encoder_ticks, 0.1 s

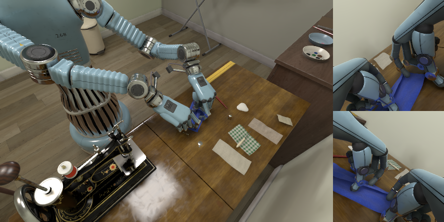R joints 100 -7 -84 35 -111 33 -134, 620 348 18, -15 15 -98, 81 59 -3, 30, tips 16 51 128, 16 127 128, 6 69 82, -9 63 72, -21 61 62. L joints 23 42 23 94 48 -70 -1, 606 426 17, 0 -14 -99, -100 -6 0, 8, tips 17 -66 127, 16 -111 127, 7 -70 81, -10 -63 72, -21 -60 63. Torso joints 246. Camera 923 110 592, -54 28 -80, 47 88 0
3185,1963,1091,2448,786,2424,520,30,16,51,128,16,127,128,6,69,82,-9,63,72,-21,61,62,2314,2528,2305,3116,2593,1255,2034,8,17,-66,127,16,-111,127,7,-70,81,-10,-63,72,-21,-60,63,246

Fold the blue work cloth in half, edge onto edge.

3183,1959,1092,2440,793,2427,510,31,16,51,128,16,128,128,7,69,81,-9,63,71,-20,61,62,2310,2526,2308,3120,2590,1260,2034,5,16,-69,127,17,-106,127,7,-69,80,-10,-63,72,-20,-60,63,246
